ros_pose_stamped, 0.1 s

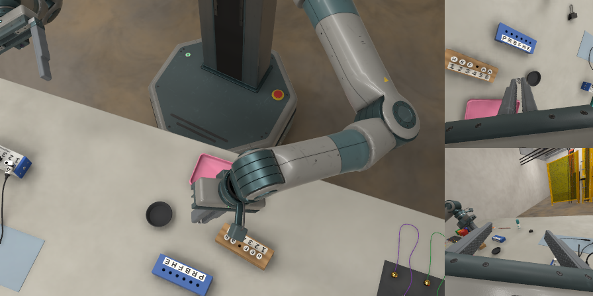R 617 -118 229, 70 71 -7, 63 -67 -39, 128. L 646 318 99, 19 -36 -91, 49 -77 41, 11. Camera 885 521 1102, -36 -22 -91, -48 88 -2
right_pose: {position: {x: 0.6170, y: -0.1181, z: 0.2294}, orientation: {x: -0.719, y: -0.140, z: -0.563, w: 0.383}}
right_gripper: {position: 0.1280}
left_pose: {position: {x: 0.6461, y: 0.3176, z: 0.0990}, orientation: {x: 0.939, y: 0.270, z: 0.044, w: 0.207}}
left_gripper: {position: 0.0109}

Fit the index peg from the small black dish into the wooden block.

right_pose: {position: {x: 0.6172, y: -0.1180, z: 0.2293}, orientation: {x: -0.718, y: -0.140, z: -0.564, w: 0.383}}
left_pose: {position: {x: 0.6406, y: 0.3530, z: 0.0966}, orientation: {x: 0.956, y: 0.200, z: 0.123, w: 0.175}}
left_gripper: {position: 0.0080}
